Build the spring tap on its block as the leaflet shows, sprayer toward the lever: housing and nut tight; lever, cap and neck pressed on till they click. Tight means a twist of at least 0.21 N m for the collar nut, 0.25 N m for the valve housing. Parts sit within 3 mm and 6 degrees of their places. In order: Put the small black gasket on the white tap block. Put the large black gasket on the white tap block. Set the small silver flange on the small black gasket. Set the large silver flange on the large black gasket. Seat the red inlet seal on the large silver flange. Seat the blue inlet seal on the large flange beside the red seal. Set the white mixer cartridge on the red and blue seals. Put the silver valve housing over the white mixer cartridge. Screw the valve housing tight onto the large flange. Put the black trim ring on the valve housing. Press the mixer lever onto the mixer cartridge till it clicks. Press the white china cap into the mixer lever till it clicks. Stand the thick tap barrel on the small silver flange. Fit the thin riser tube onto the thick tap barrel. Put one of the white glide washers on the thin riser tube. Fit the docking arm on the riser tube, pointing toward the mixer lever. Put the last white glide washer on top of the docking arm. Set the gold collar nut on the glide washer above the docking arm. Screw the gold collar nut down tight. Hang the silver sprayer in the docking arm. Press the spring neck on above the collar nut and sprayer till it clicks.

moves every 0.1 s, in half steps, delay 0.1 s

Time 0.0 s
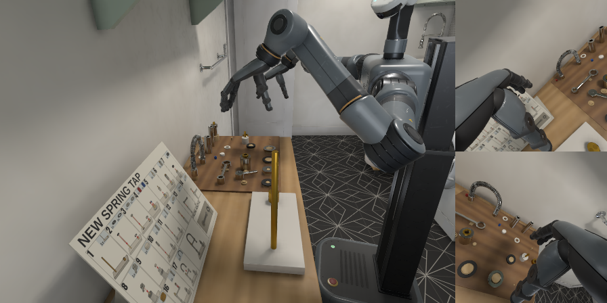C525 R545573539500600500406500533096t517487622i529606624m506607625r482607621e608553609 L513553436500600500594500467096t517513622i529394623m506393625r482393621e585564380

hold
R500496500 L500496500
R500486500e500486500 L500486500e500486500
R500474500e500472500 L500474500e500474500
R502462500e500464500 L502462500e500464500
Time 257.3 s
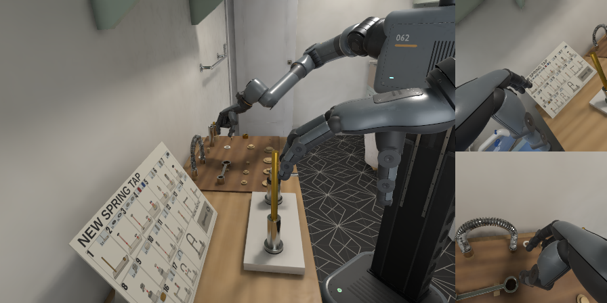C525 R492605523475592471431504572024t517519623i526573625m506544575r487540567e597538564 L533545323475596511589527462096t517513622i529394623m506393625r482393621e645532334

R478498598502524498500e505492503
R478498600502524500500e500494502
R478498600502522500500e496496501
R477498600504522499500e494496499
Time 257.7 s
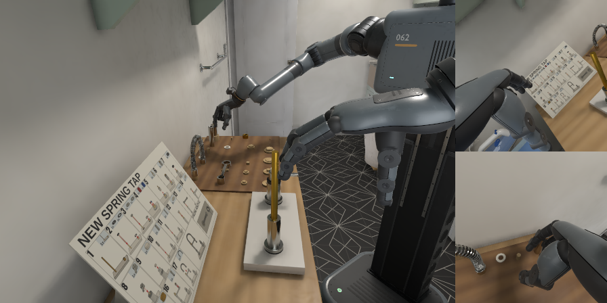C525 R487605546472593476445505583024t517519623i526573625m506544575r487540567e597536565 L533545323476596511589527462096t517513622i529394623m506393625r482393621e645532334

R477498600504524497500e487498496
R478506596502524498500e482504493
R480518587502522500500e480510490
R487530558504514499500
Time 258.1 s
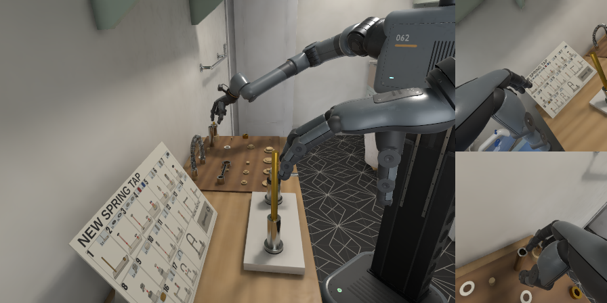C525 R482607567470594482460504592024t517519623i526573625m506544575r487540567e594537563 L533545323475596511589527462096t517513622i529394623m506393625r482393621e645532334

R493536528502506498500
R500526508
hold
hold
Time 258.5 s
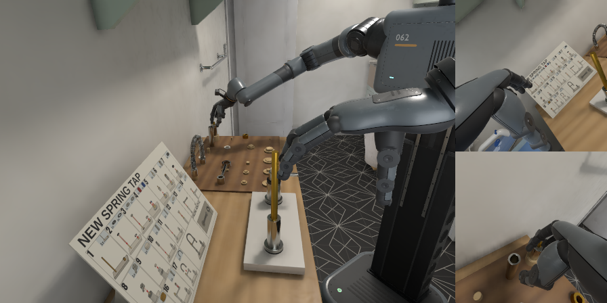C525 R481613571471594484463504593024t517519623i526573625m506544575r487540567e592540562 L533545323476596511589527462096t517513622i529394623m506393625r482393621e645532334

R500498500
R498502500
R493510497
R489522494
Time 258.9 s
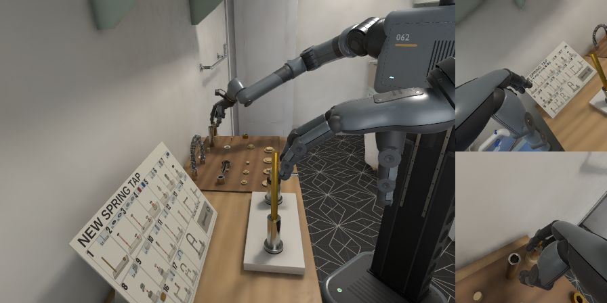C525 R480613571471594484463504593024t517519623i526573625m506544575r487540567e591541561 L533545323475596511589527462096t517513622i529394623m506393625r482393621e645532334

R484530491
R482532489
R484528491
R489522494
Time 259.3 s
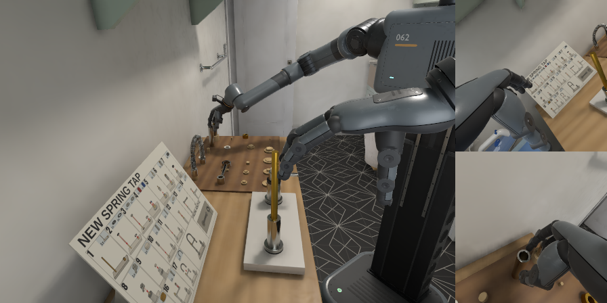C525 R477620568471594484462504593024t517519623i526573625m506544575r487540567e587546557 L533545323476596511589527462096t517513622i529394623m506393625r482393621e645532334

R493510497
hold
R502498500500502500500
Rt500502501i500496500
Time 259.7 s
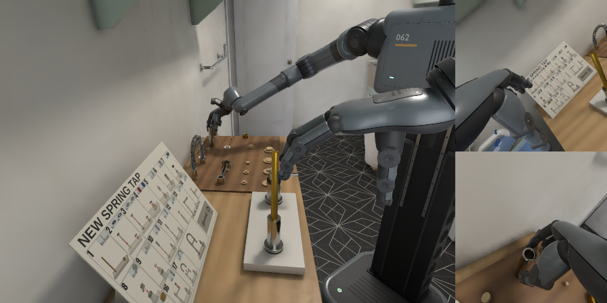C525 R476621568471594484463504593024t517519623i526573625m506544575r487540567e586547556 L533545323475596511589527462096t517513622i529394623m506393625r482393621e645532334

R500500500t500505501i499494500
Rt500505500
Rt500506500i499494500
Rt500506500i499494500
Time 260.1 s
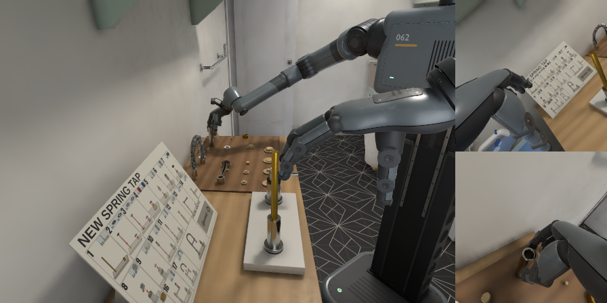C525 R476622568471594484463504593016t517524624i525567625m506544575r487540567e586547556 L533545323476596511589527462096t517513622i529394623m506393625r482393621e645532334

Ri499494500
Rt500505500i499494500
Rt500504499i499494498
Rt502514496i499485495m500500498r500500498
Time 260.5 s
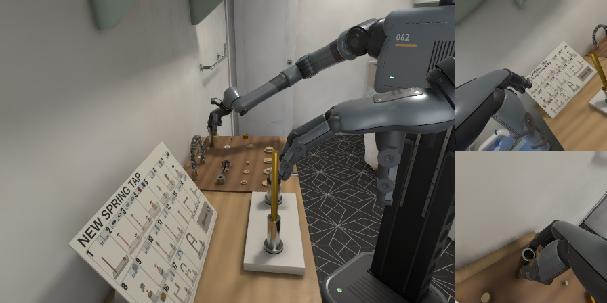C525 R476621568471594484463504593010t517527624i525563626m506544575r487540567e586547556 L533545323475596511589527462096t517513622i529394623m506393625r482393621e645532334

Rt503524492i498477490m500500497r500500497
Rt503527490i498475488
Rt504527490i498474488m500500497r500500497
Ri498474488m500500497r500500497
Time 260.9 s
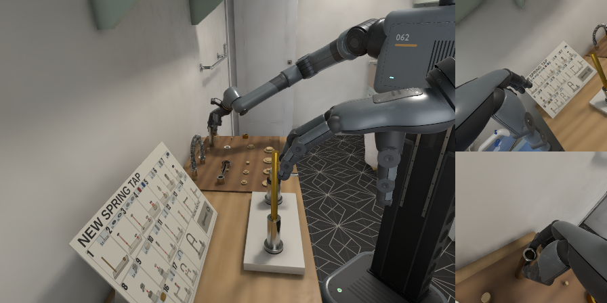C525 R476621568471594484463504593007t513529623i525562625m506544572r487540564e586547556 L533545323476596511589527462096t517513622i529394623m506393625r482393621e645532334

Rt507525491m500500497
Rm500500497r500500497
hold
Rt508525491i498474488m500500497r500500497
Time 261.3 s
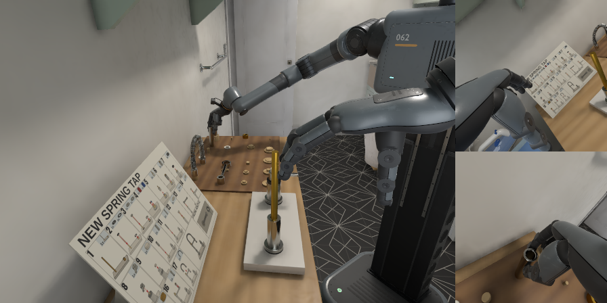C525 R476621568471594484463504593007t514529623i525562625m506544568r487540560e586547556 L533545323476596511589527462096t517513622i529394623m506393625r482393621e645532334

hold
Rm500500497r500501498
R500496500
R500480500
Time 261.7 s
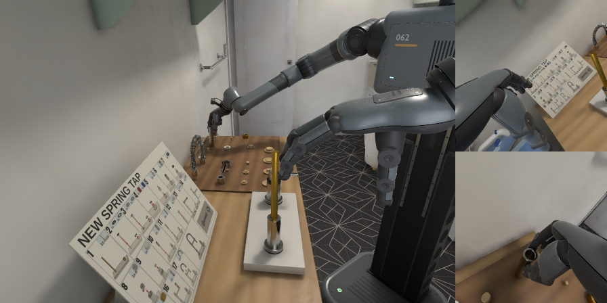C525 R476621568471594484463504593008t514529623i525562625m506544565r487541558e586547556 L533545323476596511589527462096t517513622i529394623m506393625r482393621e645532334

R500460498m500501498r500501499
R503450493500498500500e508464519
R507444482500496500500
R513448453502490500500
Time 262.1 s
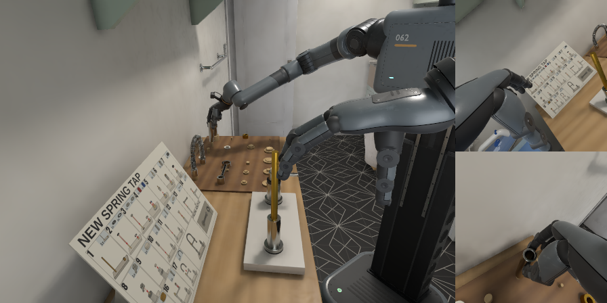C525 R476612567471594484462504592008t514529623i525562625m506545563r487542557e588541560 L533545323476596511589527462096t517513622i529394623m506393625r482393621e645532334

R518452423500482500500
R523454410500480500500t508526491r500501500
R525452408500480500500e515472513
R525452408500480500500e508472511
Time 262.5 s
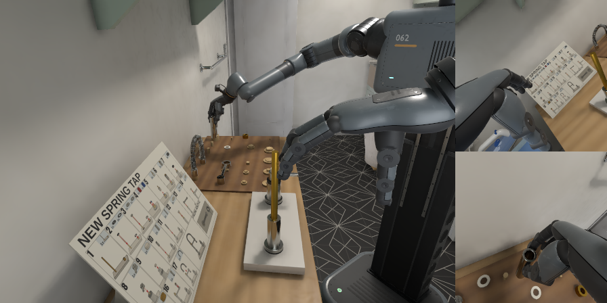C525 R481601549473594480450503587008t515529623i525562625m506545563r486543557e592535563 L533545323476596511589527462096t517513622i529394623m506393625r482393621e645532334

R525452406500480500500e505478507
R525454408500478498500e501484504
R525452408500478498500e496482503
R525452408500480500500e492480502
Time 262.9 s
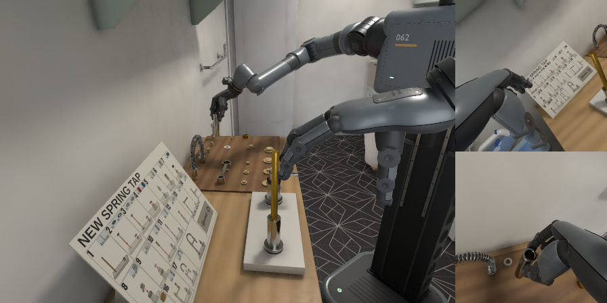C525 R486591528476594477437503578008t515529623i525562625m506545563r486543557e592531564 L533545323476596511589527462096t517513622i529394623m506393625r482393621e645532334

R523450406498480500500e487482498
R523452408498480498500e483486495
R523452408500480500500e478482494
R525454410500480500500e474480491
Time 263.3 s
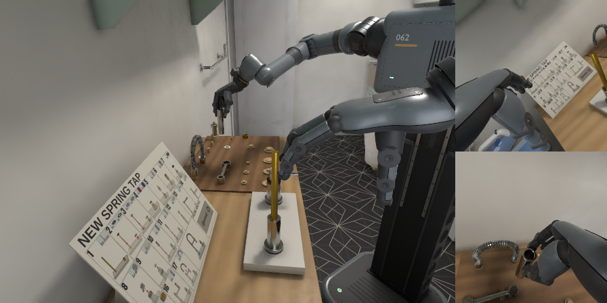C525 R491580507480594473426503567008t515529623i525562625m506545563r486543557e588527564 L533545323476596511589527462096t517513622i529394623m506393625r482393621e645532334

R525452410500480498500e469474490
R525452410500480498500
R523452410500478500500
R523450408498478500500
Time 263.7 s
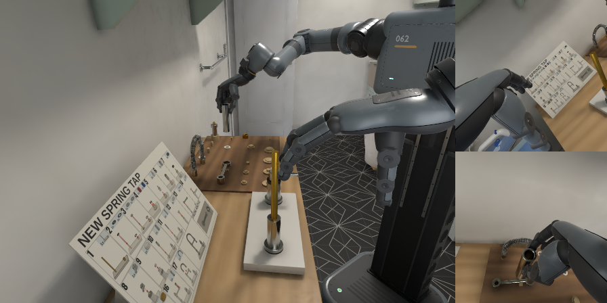C525 R497569487484594471416503555008t515529623i525562625m506545563r486543557e581521560 L533545323475596511589527462096t517513622i529394623m506393625r482393621e645532334

R523454410498480500500t508526491
R524456414500482500500
R521456421500482498500e461452469
R520454423498482498500e460508471
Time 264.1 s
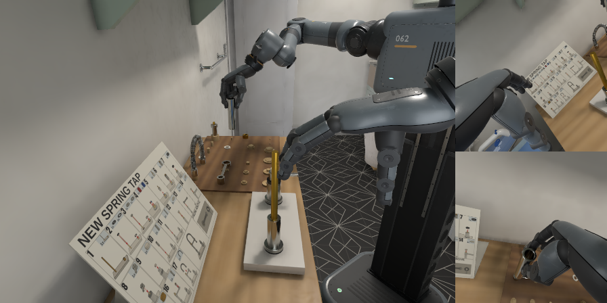C525 R502560468489594469409504542009t517529623i525562625m506545563r486543557e572509554 L533545323476596511589527462096t517513622i529394623m506393625r482393621e645532334

R520452415498482500500e449544467
R521452410498480500500
R521450408498480500500
R523450408498480500500
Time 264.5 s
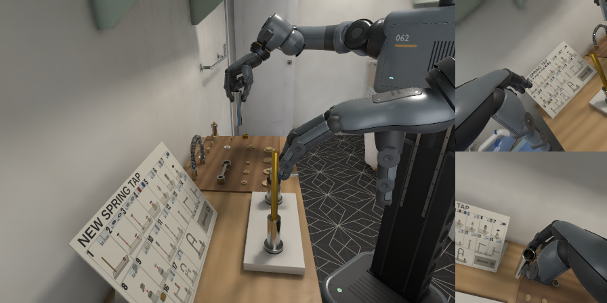C525 R507550448494594467404504528009t517528624i525562625m506545563r486543557e559520544 L533545323476596511589527462096t517513622i529394623m506393625r482393621e645532334

R523450408498480500500
R523456406498480500500e448510422
R525462406498480500500e454502421
R524474404498478500500e460506418
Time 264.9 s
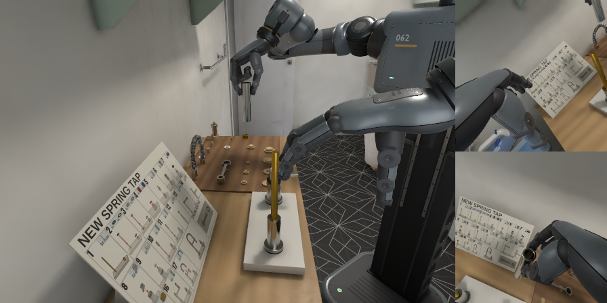C525 R512540426499594466401504513009t517528624i525562625m506545563r486543557e548523526 L533545323476596511589527462096t517513622i529394623m506393625r482393621e645532334

R526486401498478500500
R525496399498478500500
R525502399500478500500
R528508401500478500500
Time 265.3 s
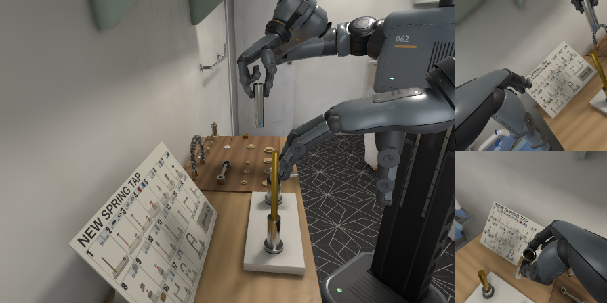C525 R518539404505594467400504496009t517528624i525562625m506545563r486543557e541526507 L533545323476596511589527462096t517513622i529394623m506393625r482393621e645532334

R528508403498478500500
R520512423498484500500
R513518449498490500500e499500465
R507514474498494500500e501500484
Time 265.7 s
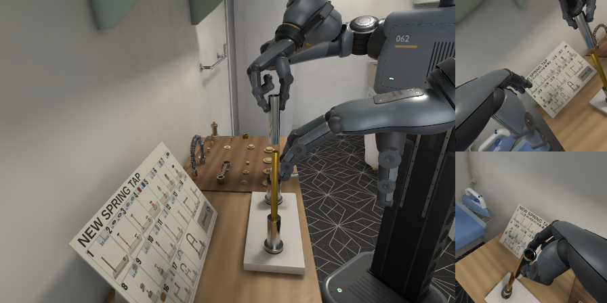C525 R523542386509595469402504483009t517528624i525562625m506545563r486543557e540527493 L533545322476596511589527462096t517513622i529394623m506393625r482393621e645532334

hold
hold
hold
hold
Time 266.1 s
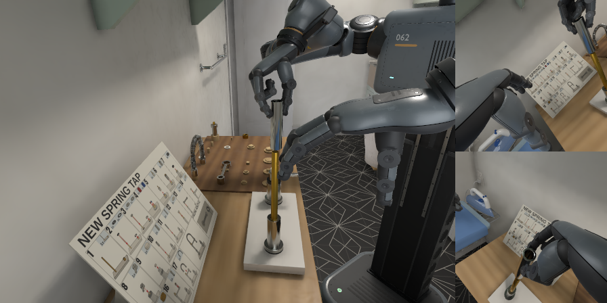C525 R524543386509594468402504482009t517528624i525562625m506545563r486543557e540527493 L533545323476596511589527462096t517513622i529394623m506393625r482393621e645532334

hold
R498508502
R499516504502500500500
R499524504
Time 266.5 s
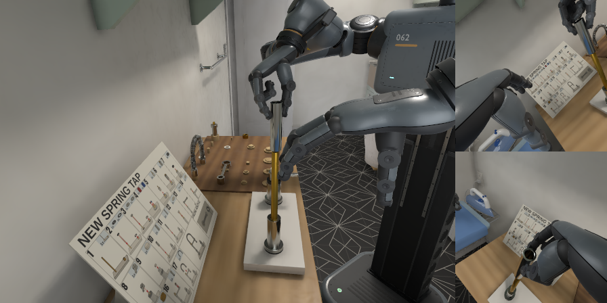C525 R523545386509595469402504482009t517528624i525562625m506545563r486543557e540528493 L533545323476596511589527462096t517513622i529394623m506393625r482393621e645532334

R500534502
R500556500
R500576500
R500588500e509534515
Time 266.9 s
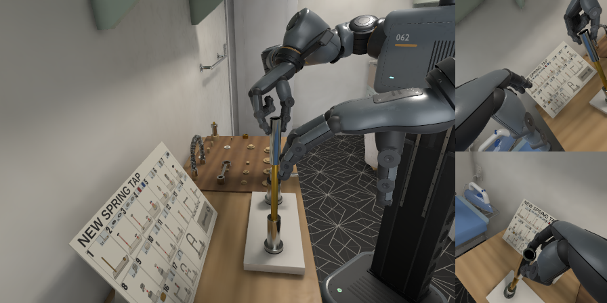C525 R523557386510595469402504482009t517528624i525562625m506545563r486543557e542534495 L533545323475596511589527462096t517513622i529394623m506393625r482393621e645532334

R500592500e511534512
R500592502e512536512
R500592500e514538510
R500586500e513536506
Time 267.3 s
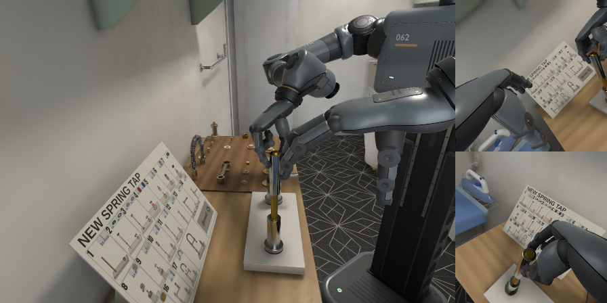C525 R523578386510595469402504482009t517528624i525562625m506545563r486543557e544541497 L533545323476596511589527462096t517513622i529394623m506393625r482393621e645532334

R500574500e511528504
R500552500t505527490
R500534502t503521494i498480492
R500514500t501507498i499493498
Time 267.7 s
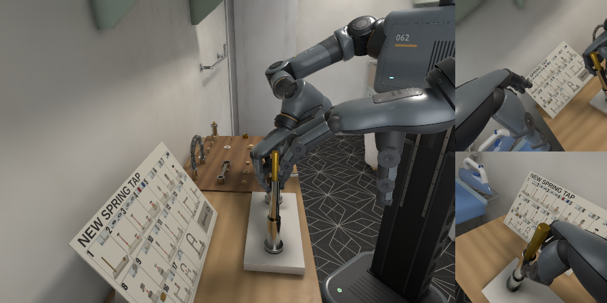C525 R523591386510595469402504482009t517528624i525562625m506545563r486543557e546546498 L533545323476596511589527462096t517513622i529394623m506393625r482393621e645532334

Rt501499500i500501500
Rt501499500i500501500
Rt501498500i500502500
Rt501498500i500502500
Rt501495500i501506500m500500502r500499501
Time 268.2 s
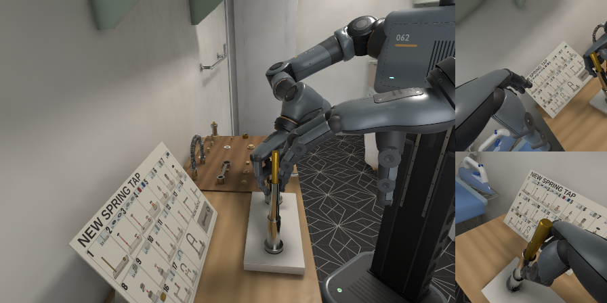C525 R523591386509595469402504482013t517525624i525564625m506545563r486543557e546547498 L533545323475596511589527462096t517513622i529394623m506393625r482393621e645532334

Rt500491500i501510500m500499506r500499505
Rt500494500i501508500m500500506r500497507
Rm500500506r500498507
Rm500500506r500499505
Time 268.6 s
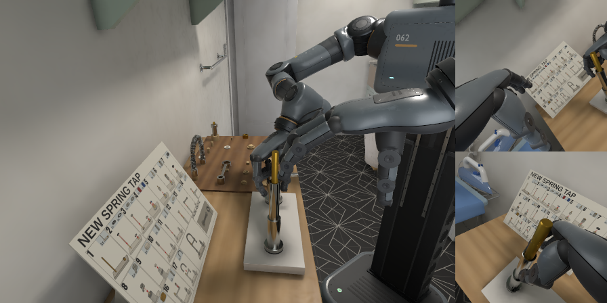C525 R523591386509595469402504482024t517518624i526573625m506544568r487541562e546547498 L533545323475596511589527462096t517513622i529394623m506393625r482393621e645532334

Rt500501500r500500503
Rm500499504
Rr500500501
Rm500500501
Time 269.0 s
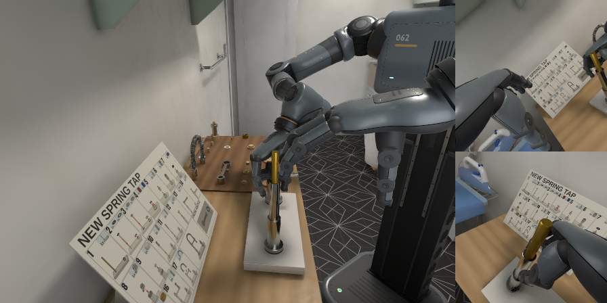C525 R523591386509595469402504482023t517519624i526574625m506544575r487540566e546547498 L533545323475596511589527462096t517513622i529394623m506393625r482393621e645532334

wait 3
R496492513
R494484523
R491482528
R493482526
